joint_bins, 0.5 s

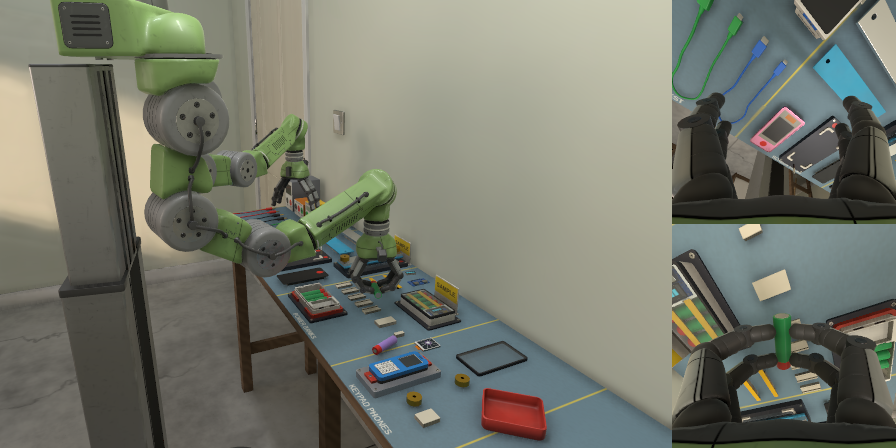R joints -21 -8 55 64 124 143 -27, 475 -47 60, 0 -1 -100, -99 14 -1, 12, tips 18 -15 130, 18 13 131, -18 13 131, -18 -15 131. L joints 46 -10 79 41 123 145 -143, 385 517 130, 0 0 -100, 78 -63 0, 126, tips 18 74 147, 18 -74 147, -18 -74 147, -18 74 147. Torso joints 730. Base. Camera 115 -1043 580, 24 92 -32, 97 -26 0

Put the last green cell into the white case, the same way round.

104 118 121 152 114 147 208 0 128 128 128 128 128 128 128 128 128 128 129 127 128 128 128 128 128 128 128 255 128 128 128 128 128 128 128 128 128 128 128 128 128 128 128 128
